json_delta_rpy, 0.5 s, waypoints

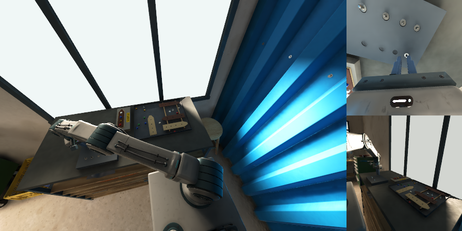R 464 601 63, 8 2 -100, -37 93 -1, 15. Base. Camera -2 132 770, 62 -15 -77, -24 -97 0

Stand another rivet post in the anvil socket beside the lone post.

{"arm": {"position": {"x": 58.9, "y": -174.2, "z": 21.3}, "rotation": {"roll": -0.3, "pitch": 1.3, "yaw": -0.5}}}
